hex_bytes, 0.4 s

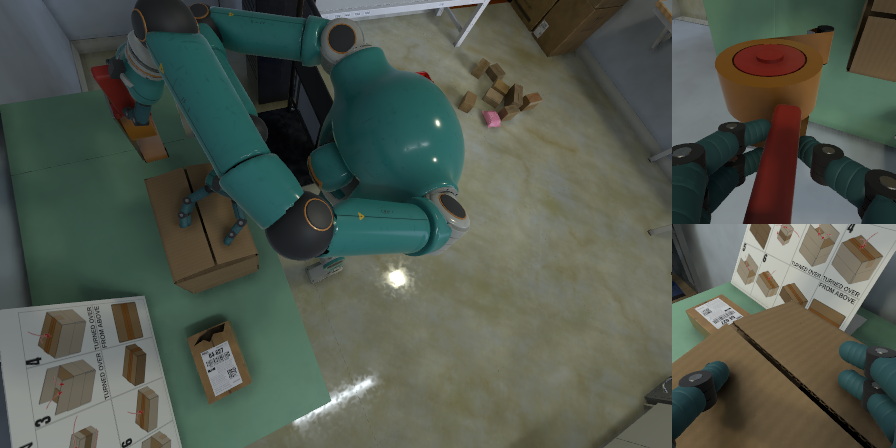R -142 709 222, -35 49 -80, -93 -9 35, 80, tips 0 -49 146, 12 48 147, -12 48 147. L -272 523 392, -53 84 12, 36 35 -87, 16, tips 0 16 144, 12 -16 147, -12 -17 147. Base. Camera 931, 19 92 33, 98 -21 0

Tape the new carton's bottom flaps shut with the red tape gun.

7737E58577297F28655D9800800800800800800800800800ABC75094F5F981B8E2FDC800800800800800800800800800800800800
